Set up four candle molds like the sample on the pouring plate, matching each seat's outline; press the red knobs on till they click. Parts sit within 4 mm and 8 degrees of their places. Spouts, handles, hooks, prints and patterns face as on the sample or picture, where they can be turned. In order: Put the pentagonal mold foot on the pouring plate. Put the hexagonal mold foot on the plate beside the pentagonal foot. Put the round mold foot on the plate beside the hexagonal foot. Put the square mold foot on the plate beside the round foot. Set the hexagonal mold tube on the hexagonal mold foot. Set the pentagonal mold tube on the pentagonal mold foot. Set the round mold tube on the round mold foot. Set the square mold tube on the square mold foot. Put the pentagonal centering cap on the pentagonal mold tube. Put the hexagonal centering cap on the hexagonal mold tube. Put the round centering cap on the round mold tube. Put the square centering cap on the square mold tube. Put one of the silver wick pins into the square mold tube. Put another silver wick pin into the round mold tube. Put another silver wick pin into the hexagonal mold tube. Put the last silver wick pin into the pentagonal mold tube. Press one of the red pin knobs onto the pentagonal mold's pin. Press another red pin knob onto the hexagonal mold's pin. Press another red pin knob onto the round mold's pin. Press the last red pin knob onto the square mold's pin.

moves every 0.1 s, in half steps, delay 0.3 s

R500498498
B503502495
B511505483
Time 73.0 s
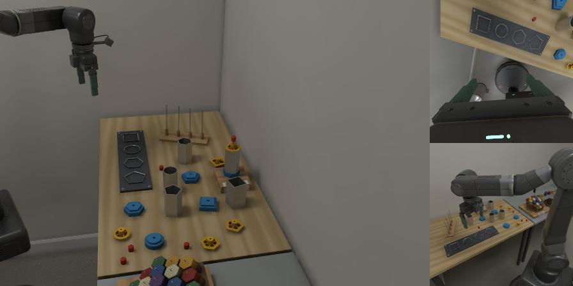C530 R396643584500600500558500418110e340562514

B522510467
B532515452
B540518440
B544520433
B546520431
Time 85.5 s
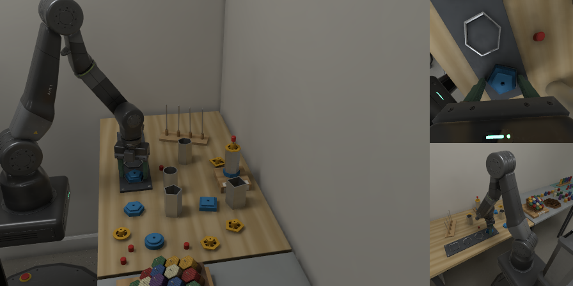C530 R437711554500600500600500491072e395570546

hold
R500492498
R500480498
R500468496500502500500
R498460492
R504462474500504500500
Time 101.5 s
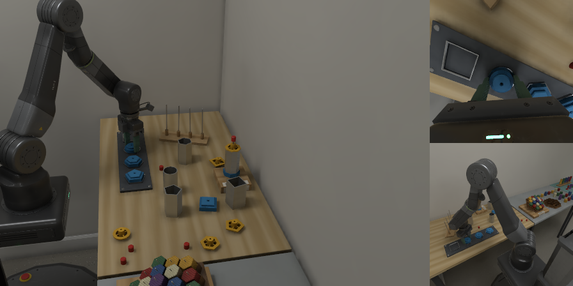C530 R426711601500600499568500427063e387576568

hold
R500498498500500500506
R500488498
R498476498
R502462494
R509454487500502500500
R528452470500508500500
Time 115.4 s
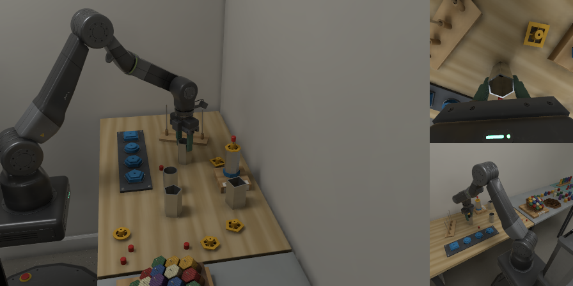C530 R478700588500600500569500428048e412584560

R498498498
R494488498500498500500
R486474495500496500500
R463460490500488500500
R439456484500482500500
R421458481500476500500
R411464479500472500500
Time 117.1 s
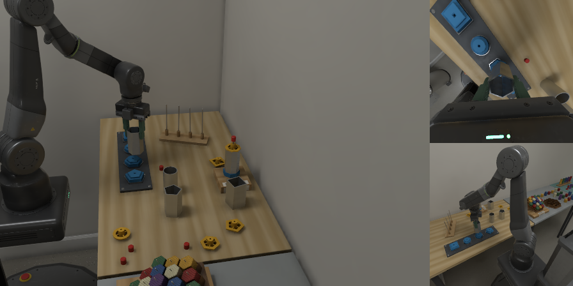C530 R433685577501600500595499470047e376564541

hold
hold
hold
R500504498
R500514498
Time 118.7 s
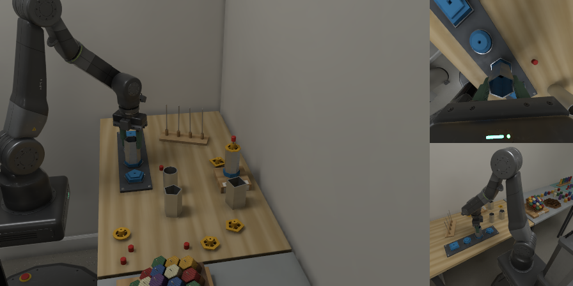C530 R432694577500600500596500471048e380565545

hold
hold
hold
R500496498500500500511
R500484498
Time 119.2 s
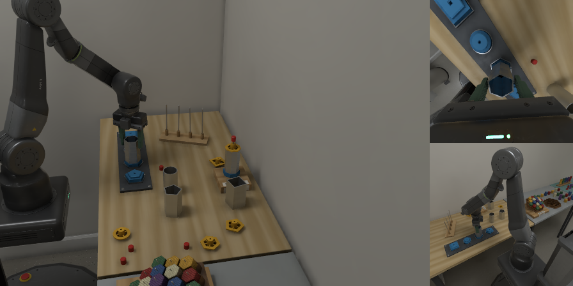C530 R432693577500600500596500471058e380565545

R500470498
R500458496500502500500
R505454490500504500500
R518462471500510500500
R533472448500516500500
R546482427500522500500
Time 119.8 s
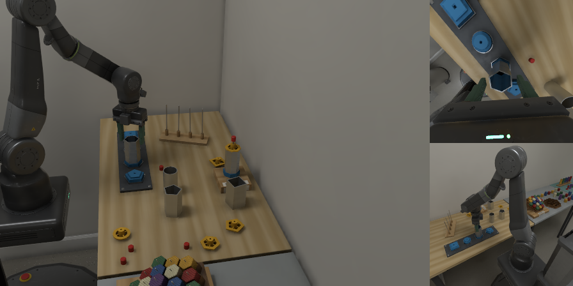C530 R432687576500600500595500470069e375563540

R553490415500526500500
R558494409500526500500
R560498409498526500500
R558500409498528500500
R558502409498528500500
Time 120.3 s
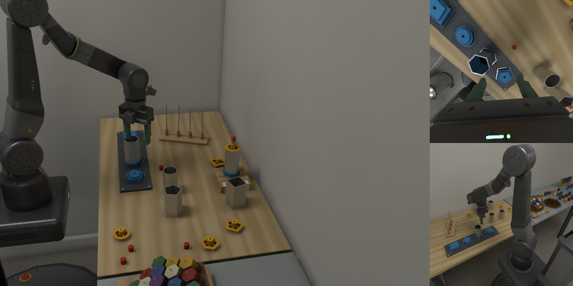C530 R443681560500600500588500453069e378563534

R558502407500528498500
R560504409500528498500
R558508409498528500500
R557510411498526500500
R553514417498524500500
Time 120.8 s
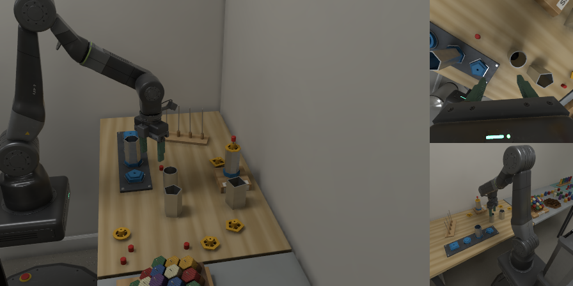C530 R459681535500600501574500432069e388565529

R544518429498522500500
R533522448500516498500
R520526467500510498500
R507524484
R502518496
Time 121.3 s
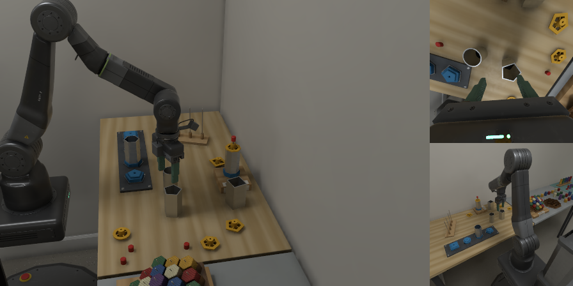C530 R473685514499600500557500418069e402570524

R498508502
hold
hold
hold
R498504502
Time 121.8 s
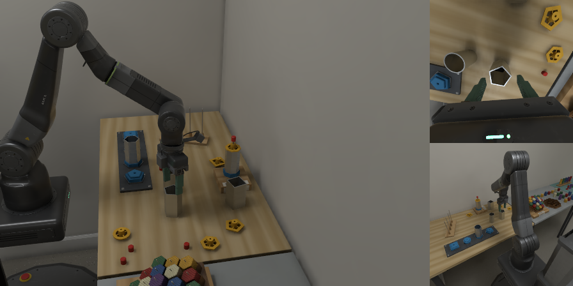C530 R475690511500600500554500416069e405571523

R498514502
R500528502
R500540502
R498540502
R498530500500500500477
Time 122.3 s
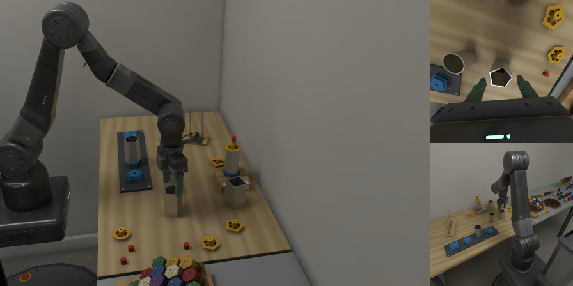C530 R475693511500600500554500416069e407572524

R498518500
R498508500
R498502500
hold
hold
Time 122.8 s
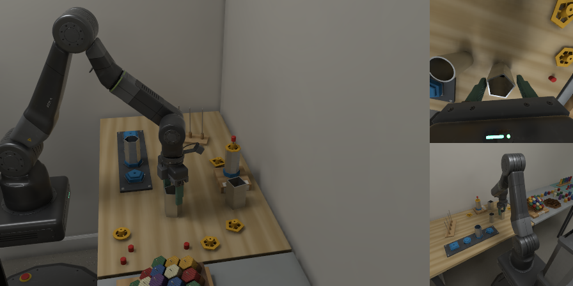C530 R475700512500600500554500416053e412575524

hold
R498500500500500500490
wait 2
R498496500
R498484500
R496464502
R494434506
R489412511500498498500
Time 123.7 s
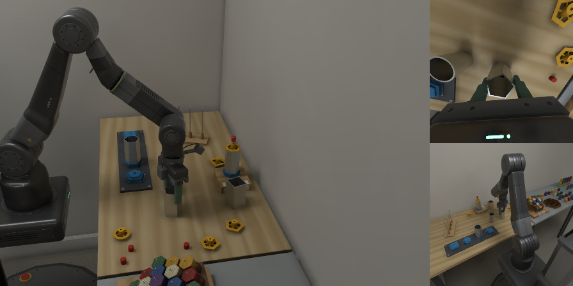C530 R475699512500600500554500416053e411575524

R481404519500496498500
R472410528500494500500
R463426542500492502500
R453446553500490502500
R442468563500488500500
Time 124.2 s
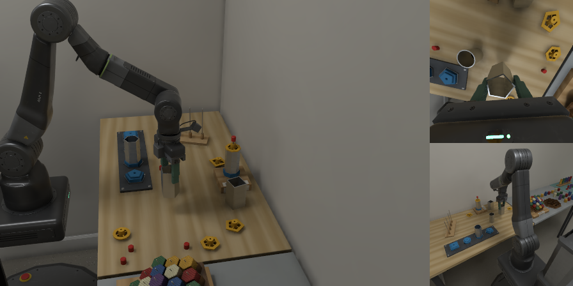C530 R471678516501600500557500418053e395567524

R436488570500486500500
R431506576500486500500
R429518580502486500500
R429528578502484502500
R433536574502484502500
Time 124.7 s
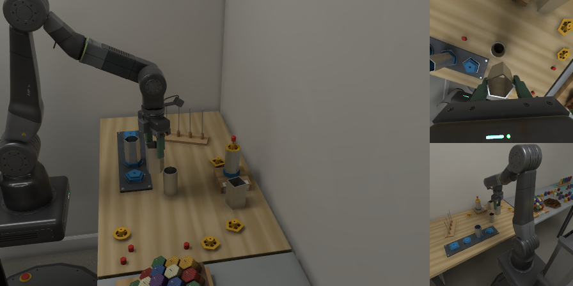C530 R456671533500600499565499424053e379562527

R442544565502488500500
R453548553502490500500
R470546532
R485540515
R494528504500498500500
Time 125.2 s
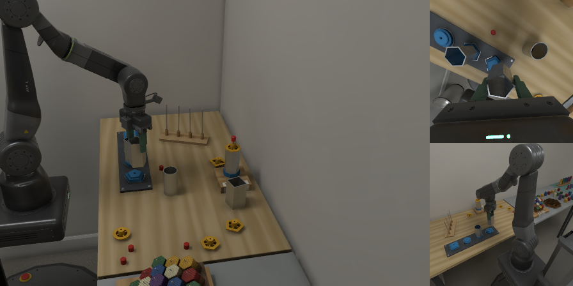C530 R440681551500600500574500433053e374562530

R500516502
R500506500500500500500
hold
hold
R498500498
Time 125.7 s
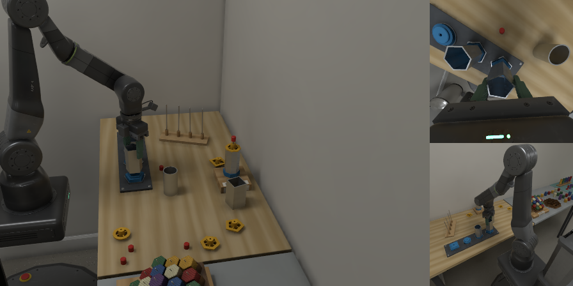C530 R438688553500600500575500434053e377563534

R498510498
R500520498
R500528500
R500532500
R498524500
R498516498
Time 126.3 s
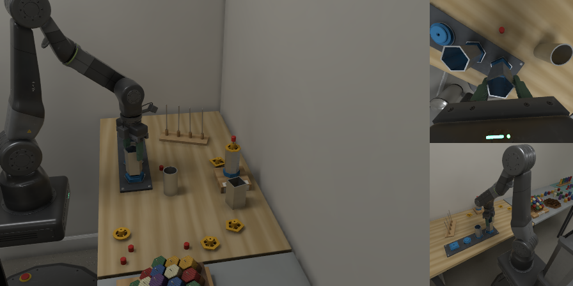C530 R438691553500600500575500434053e380563535

R498514498
R498512498500500502510
R498504498
R498496498
R498494498
hold
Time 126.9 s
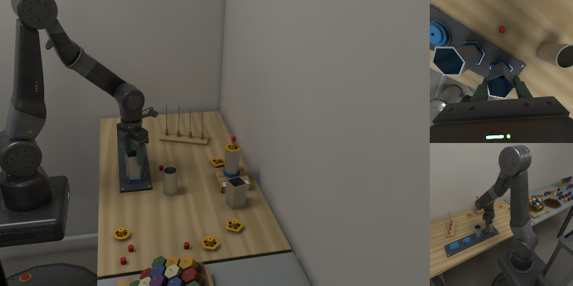C530 R438694553500600500575500434053e382564537

hold
hold
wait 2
R500496500
R500486500
R500472500
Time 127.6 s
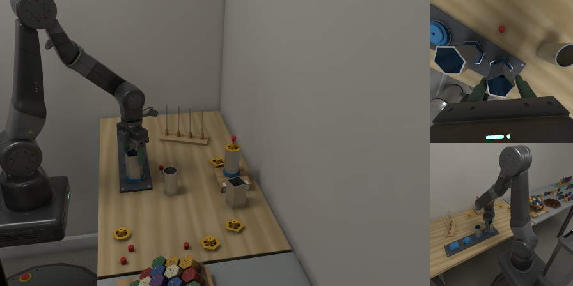C530 R438694553499600500575501434063e382564536

R498458500
R502452498
R517460491
R535472482
R560484474
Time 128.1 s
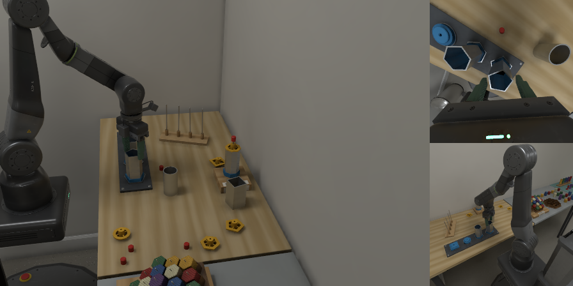C530 R438685553499600500575501434063e376562532

R578492465
R586500461498500498500
R587504459
R578510463
R566518470
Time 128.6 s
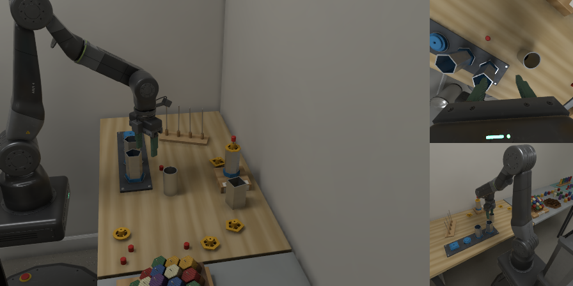C530 R455681546499600500575501434063e385564533

R543528481
R523532489
R508526494
R500516498
hold
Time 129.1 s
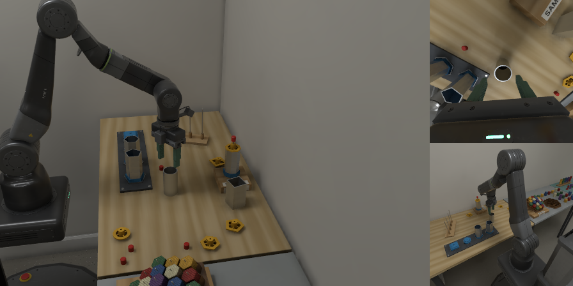C530 R470687539499600500575500434063e399569534

hold
R498500500
R498506500
R498514500
R498526502
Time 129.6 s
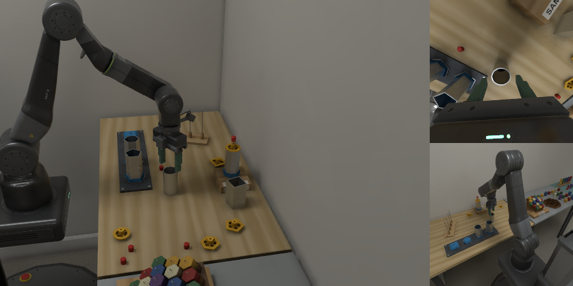C530 R470690539500600500575500434063e401570534

R498540502
R498540500
R498532498500500500477
R498518500
R498508500
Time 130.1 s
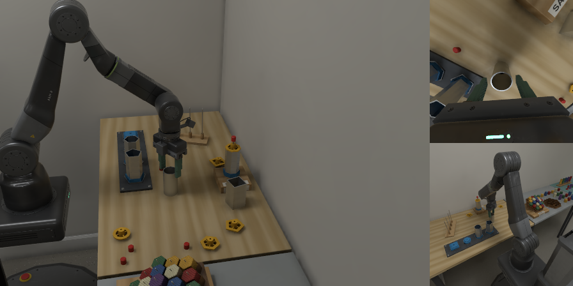C530 R470698539500600500575500434063e406573536

R498502500
hold
hold
hold
hold
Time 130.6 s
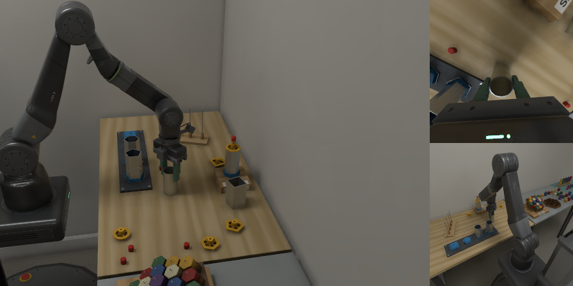C530 R470700539500600500575500434047e407574536

R498496500500500498490
R498484500
R496464502
R489436511
R483414523
R472408538
R461416554
R452428567
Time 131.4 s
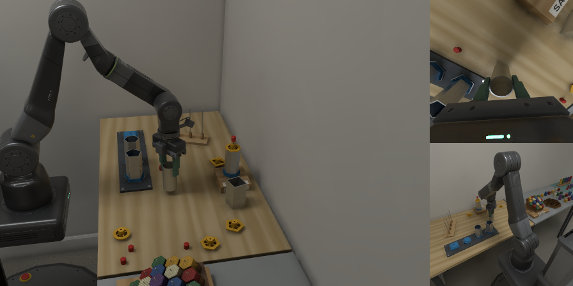C530 R469691541501600500575499434047e398569535

R447438575
R443450579
R439458583
R439466586
R439472588
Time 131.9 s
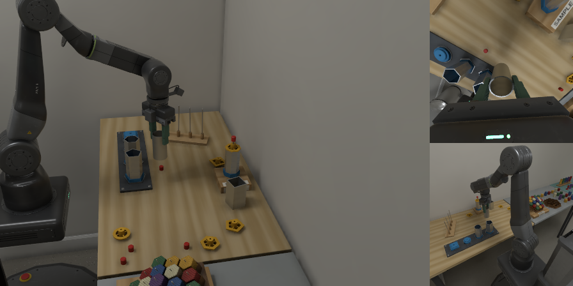C530 R457671557501600499575499434047e380563534

R437482588
R437492588
R439506584502500502500
R445522579
R454544567
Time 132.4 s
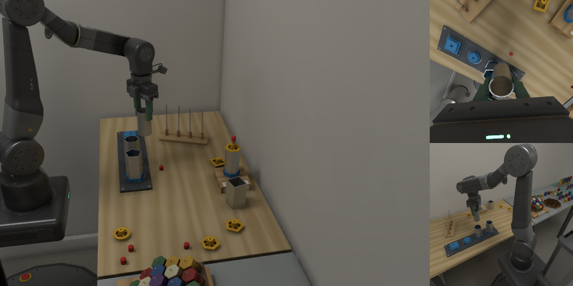C530 R441664580501600499575499434047e372562536

R463560554
R474574536
R483578521
R491566510
R496548502
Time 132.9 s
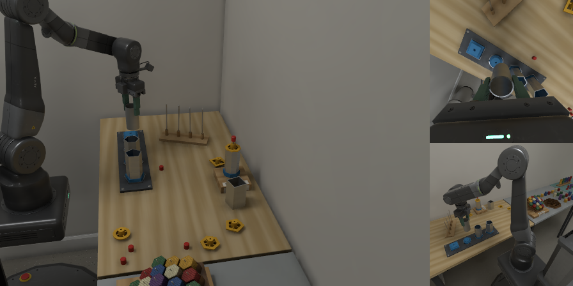C530 R428674599500600500575500434047e374564546

R498530498
R500516498
R500504498
R500500498
hold
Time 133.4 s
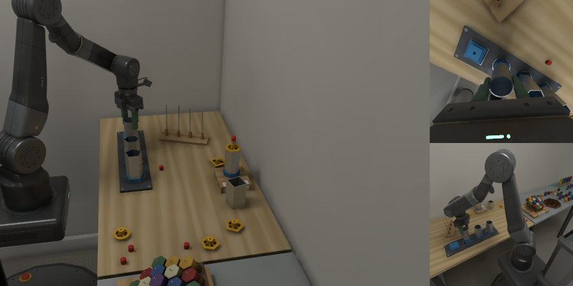C530 R426688601500600500575500434047e378567553

hold
R500500498
R498510498
R498520498
R500528498
R500530498
R500524498
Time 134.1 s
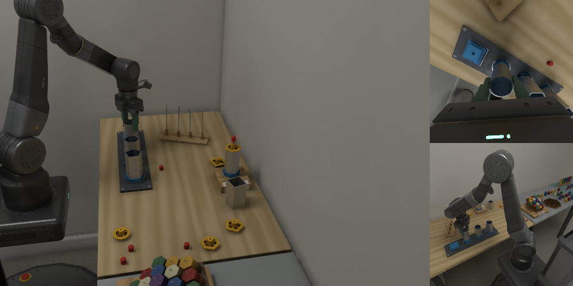C530 R426691601500600500575500434047e378568555

R500520498
R500518498
R500512498498500500510
R500502498
R500494498
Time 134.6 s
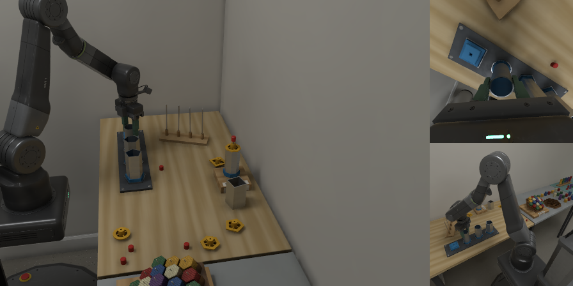C530 R426694601500600500576500434047e380569557

R500494498
R500494498500500500500
hold
hold
hold
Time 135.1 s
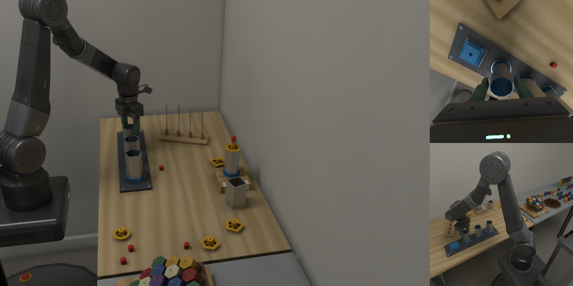C530 R426694601500600499575500434057e380569557

hold
R498496498500500500506
R498484498
R500470498
R502456496
R508450492
R525458477500502500500
R546470463500506500500
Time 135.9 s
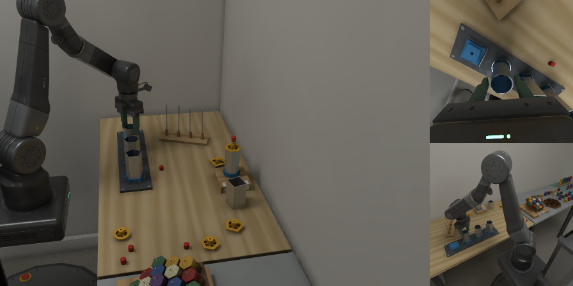C530 R427689601500600499575500434063e378567553

R567482448500508500500
R578490437500508500500
R584494433500508500500
R584498433500508500500
R584500435500508498500
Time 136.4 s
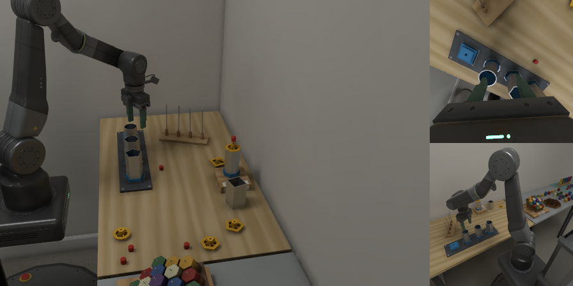C530 R438681592499600500573500431063e381566547

R582500433500508498500
R582500433500510498500
R584500435498510498500
R584502435498508500500
R582502435500508500500
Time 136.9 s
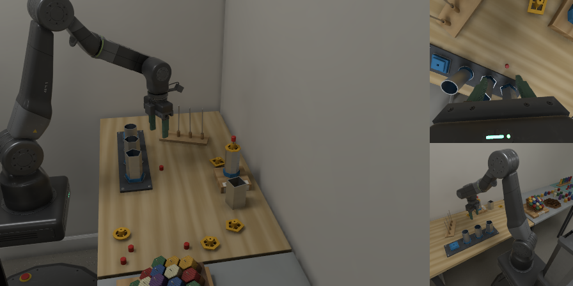C530 R461681574499600500567501426063e393569545

R582500433500508498500
R582500433500508498500
R582500435500508498500
R582502435498510500500
R582502435498510500500
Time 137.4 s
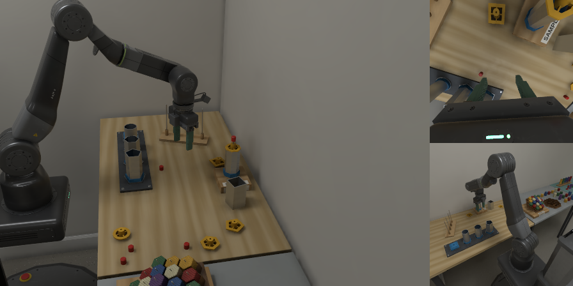C530 R484681557500600500561500421063e408575541

R582504435500508498500
R580504435500508498500
R580508437500508498500
R576512440500508498500
R565516448500508500500
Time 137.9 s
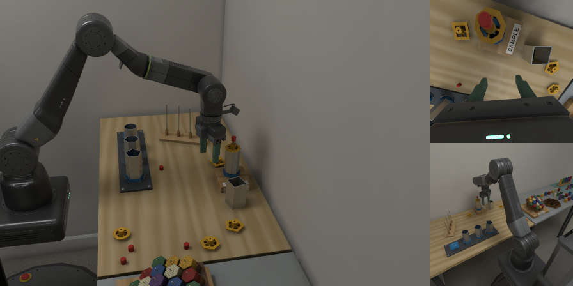C530 R506682540500600500554500416063e424585536

R546520463
R527524478498502498500
R511522489498502498500
R502516496
hold
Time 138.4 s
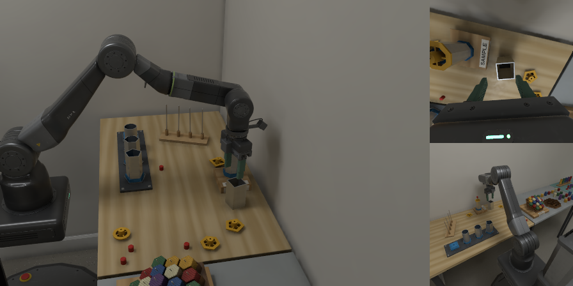C530 R523687526499600500549501413063e437596531

R498500502
R498498502
hold
R498500500
R498508502
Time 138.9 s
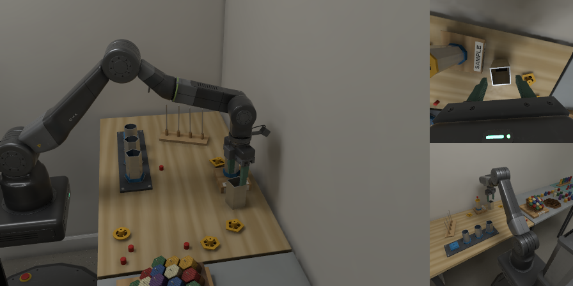C530 R524690525500600500549500413063e438597531

R500520504
R500534504
R498542502
R498536500
R498524500502500500477
